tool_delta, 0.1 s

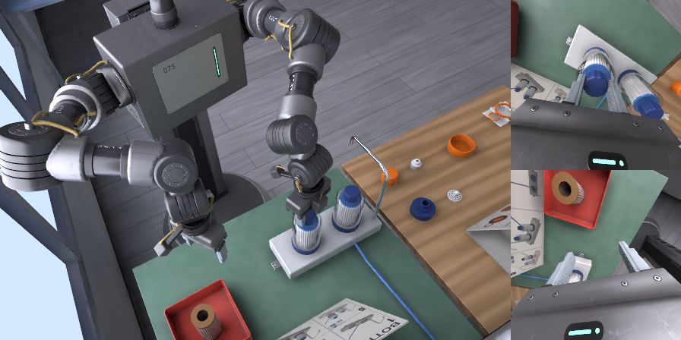R -176 816 393, 0 100 0, -86 0 51, 80. L 65 861 496, 0 100 0, 70 0 71, 39. Camera 1056, -6 80 60, 100 8 0

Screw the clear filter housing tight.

R500500500 L500499500500500564462
